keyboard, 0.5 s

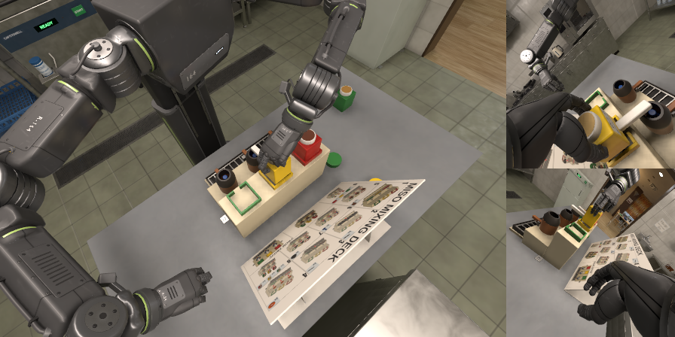R -182 549 22, 0 100 0, 84 0 55, 22, tips 13 22 104, 20 57 105, 6 56 105, -9 34 55, -18 33 50. L 3 513 298, 1 100 -1, 78 0 63, 50, tips 12 -8 104, 20 -70 105, 5 -70 105, -9 -36 47, -18 -35 43. Base. Camera 750, -9 88 47, 99 10 0

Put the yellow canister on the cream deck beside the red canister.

L> f12 x15
